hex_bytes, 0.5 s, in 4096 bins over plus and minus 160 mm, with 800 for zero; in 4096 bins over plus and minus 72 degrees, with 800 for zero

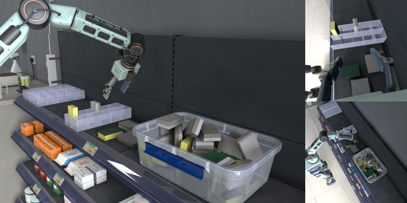R -166 280 1151, -38 77 52, 70 -13 70, 85. Camera 480, 0 27 96, 100 -1 0

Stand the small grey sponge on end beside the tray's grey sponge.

32DA88A517EA88791D62C
